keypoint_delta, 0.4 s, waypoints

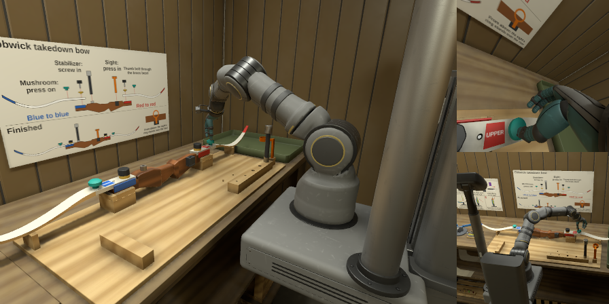R -71 261 1075, 0 100 0, -25 0 97, 37, tips 12 14 105, 21 64 106, 5 64 106. Base. Camera 388, 1 29 96, 100 -3 0

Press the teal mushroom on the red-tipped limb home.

R499518506498500505501500496t501500500i499500500m500500500
